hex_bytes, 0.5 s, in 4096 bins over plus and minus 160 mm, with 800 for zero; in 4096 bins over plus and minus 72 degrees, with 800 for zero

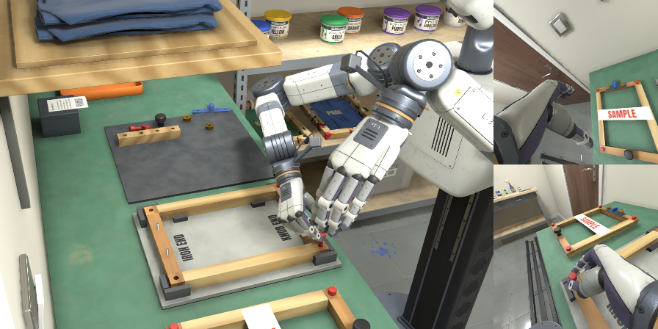R 206 846 996, 66 70 -29, -42 2 -91, 5, tips 15 31 124, 16 58 125, 6 45 62, -10 43 56, -22 42 51. L 168 512 673, 0 100 0, 72 0 70, 96, tips 15 12 123, 21 -106 124, 4 -106 125, -13 -107 122, -28 -104 102. Base. Camera 924, 3 56 83, 100 -5 0

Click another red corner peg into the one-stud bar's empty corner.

786805878800800800FFF800800800800800800800800800800800800800800800800800800800800800000800800800800800800800800800800800800800800800800800800
